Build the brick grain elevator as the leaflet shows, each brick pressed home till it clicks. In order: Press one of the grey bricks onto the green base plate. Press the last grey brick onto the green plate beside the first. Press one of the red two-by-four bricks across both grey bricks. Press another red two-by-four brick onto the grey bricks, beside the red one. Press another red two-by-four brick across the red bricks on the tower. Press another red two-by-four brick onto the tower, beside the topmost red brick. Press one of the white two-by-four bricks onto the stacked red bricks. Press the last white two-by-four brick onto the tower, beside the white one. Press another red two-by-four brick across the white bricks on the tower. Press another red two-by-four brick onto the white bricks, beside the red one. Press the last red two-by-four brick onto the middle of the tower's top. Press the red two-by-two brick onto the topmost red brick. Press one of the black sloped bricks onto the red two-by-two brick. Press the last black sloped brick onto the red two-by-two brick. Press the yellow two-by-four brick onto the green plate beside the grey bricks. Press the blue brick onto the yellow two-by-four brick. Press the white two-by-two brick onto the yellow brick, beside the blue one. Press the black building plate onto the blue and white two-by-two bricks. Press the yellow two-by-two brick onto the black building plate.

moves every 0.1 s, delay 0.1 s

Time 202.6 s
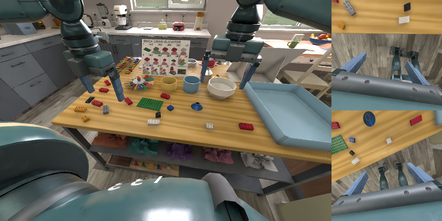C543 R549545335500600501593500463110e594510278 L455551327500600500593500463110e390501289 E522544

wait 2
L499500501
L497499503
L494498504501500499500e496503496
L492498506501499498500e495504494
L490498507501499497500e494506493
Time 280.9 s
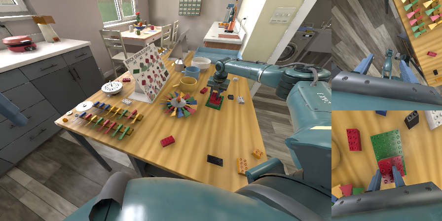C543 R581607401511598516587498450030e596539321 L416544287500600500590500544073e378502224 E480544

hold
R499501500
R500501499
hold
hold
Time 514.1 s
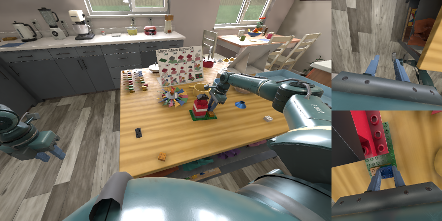C543 R576622390482598499489499599030e599549320 L399602298500600500598500520041e372528232 E480544

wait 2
R500508500
R500501500500500500511
R500500500
hold
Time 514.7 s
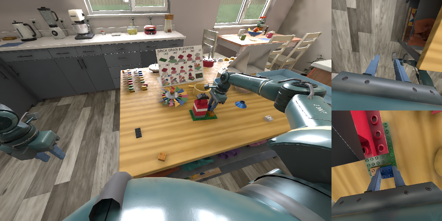C544 R575622388482598499489499599035e599549318 L399602297500600500598500520041e371528231 E480544

R500499500
R501498500500500500515
R506491499500500499500
R515484497500499497500
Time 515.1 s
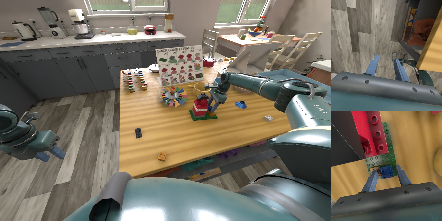C543 R576622388482598499489499599054e600549318 L399602297500600500598500520041e371528231 E480544

R531485494501498493500
R545491491502497490500e518489488
R555497490502497488500e519491484
R557500490503497487500e518494485
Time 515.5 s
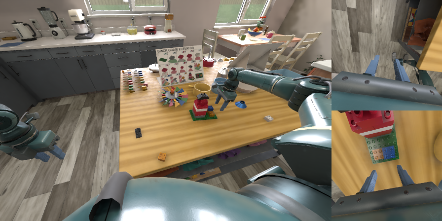C543 R590616386493600501486498599056e605545314 L399602297500600500598500520041e371528231 E480544

R557502489502497487500e516494484
R556502489502497487500
R556502489502497488500
R556502489503497488500
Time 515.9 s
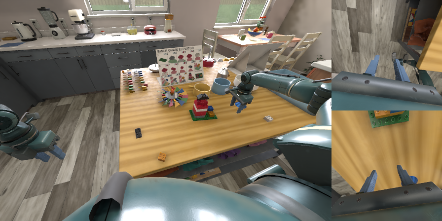C543 R611617382509599504482498598056e612543308 L399602297500600500598500520041e371528231 E480544

R557501490503497487500
R557501490502497487500
R557501489502497487500
R556500489503497487500
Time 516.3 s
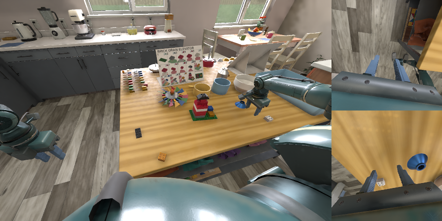C543 R638618376529595508477499597056e617542301 L399602297500600500598500520041e371528231 E480544

R552500490503497488500
R546500492502497490500
R534500494501498492500
R524500496501499494500
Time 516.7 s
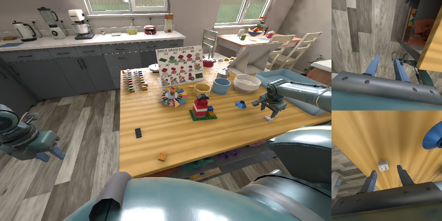C543 R659618372543589513473500596056e620542297 L399602297500600500598500520041e371528231 E480544

R515500497501499496500
R510500498
hold
R501500500500500499500
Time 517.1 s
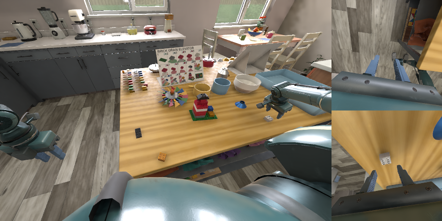C543 R665618371548587514472500596056e621543296 L399602297500600500598500520041e371528231 E480544

hold
R500500500500500500500
hold
hold
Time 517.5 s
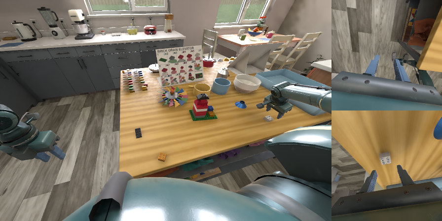C543 R665618371548587514472500596056e621543296 L399602297500600500598500520041e371528231 E480544

R500509500500501500500
R500518500
R500523501500501500500
R500522500
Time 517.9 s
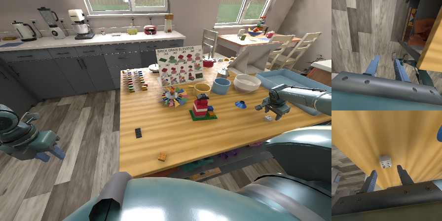C543 R665621371548587514472500596056e620544298 L399602297500600500598500520041e371528231 E480544

R500518500
R500512500
R500506500
hold
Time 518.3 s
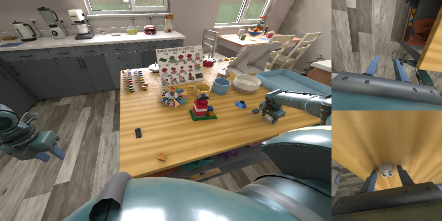C543 R665629371548587513473500596056e617548301 L399602297500600500598500520041e371528231 E480544

hold
R500500500500500500460
R500500500500500500460
R500500500500500500460
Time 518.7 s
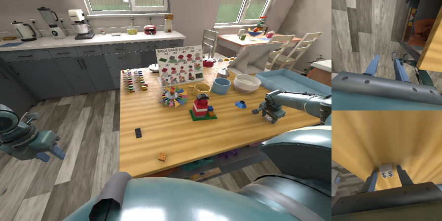C543 R665629371548587513473500596054e617548301 L399602297500600500598500520041e371528231 E480544

R500500500500500500460
R500500500500500500464
hold
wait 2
R494489501500497500500
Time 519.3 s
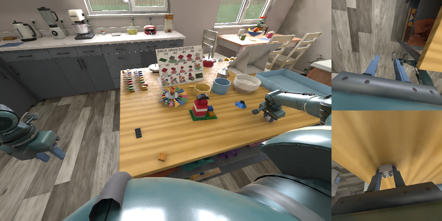C543 R665629371548587513473500596031e617548301 L399602297500600500598500520041e371528231 E480544

R486478502500493500500
R475471503500489500500
R466473505500485500500
R461478506500482501500
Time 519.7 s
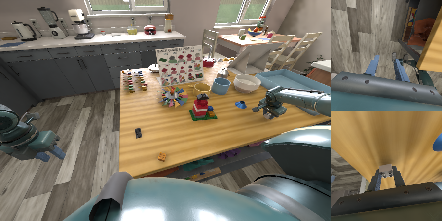C543 R660622372547586518464500593031e621543296 L399602297500600500598500520041e371528231 E480544

R460485505500481501500
R459491505500481500500
R458496505500480500500
R458498506500480501500
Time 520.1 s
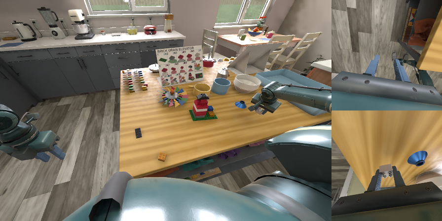C543 R643615374541586530441500580031e625539289 L399602297500600500598500520041e371528231 E480544

R458498505500481501500
R458498505500481500500
R458499505500481500500
R458499505500481501500
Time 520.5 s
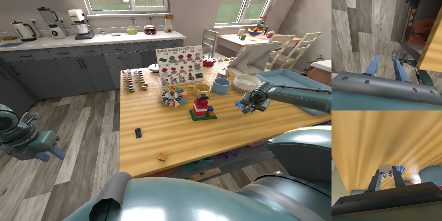C543 R625614377531586540420500560031e626539287 L399602297500600500598500520041e371528231 E480544

R458498504500481501500
R458498504500481500500
R457499504501480500500
R457499504501480501500
